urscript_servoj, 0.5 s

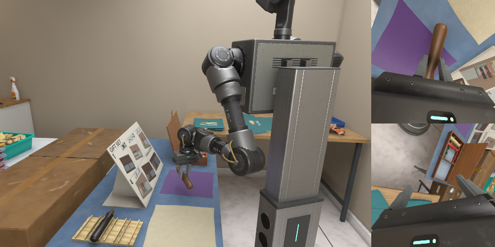R joints 110 11 -138 44 -53 70 120, 677 -193 441, -14 43 -89, -28 85 45, 110. L joints -35 -8 19 135 24 -96 -35, 164 363 88, 5 6 -100, -16 99 5, 27. Torso joints 914. Base. Camera -805 635 622, 93 -26 -27, -27 -96 1
servoj([1.9190, 0.1851, -2.4080, 0.7643, -0.9328, 1.2251, 2.0991]) # right
rq_move(0) # right
servoj([-0.6102, -0.1447, 0.3360, 2.3560, 0.4269, -1.6736, -0.6138]) # left
rq_move(194) # left
set_torso([0.914])
set_base([0.000, 0.000, 0.0000])

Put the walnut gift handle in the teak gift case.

servoj([1.9170, 0.1852, -2.4090, 0.7628, -0.9314, 1.2261, 2.0989]) # right
servoj([-0.4804, -0.1061, 0.1734, 2.3631, 0.1501, -1.6704, 0.1539]) # left
rq_move(254) # left
set_base([0.000, 0.000, -0.0001])
